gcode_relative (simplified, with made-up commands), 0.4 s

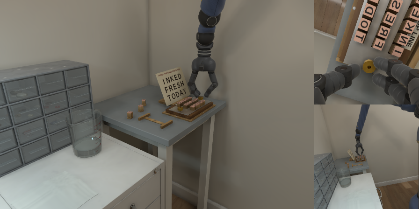R -140 -989 59, -1 0 -100, 73 -69 -1, 20, tips 0 -22 176, 15 21 178, -15 21 177. Base. Camera 445 -89 409, -34 -87 -36, -93 37 -1

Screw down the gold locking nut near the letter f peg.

G91 G1 X-0.5 Y-2.2 Z-0.3 A0.8 B-0.3 C47.8 S21.7
M100 (thumb) 0.0 -0.8 1.0
M100 (middle) 0.0 0.4 1.1
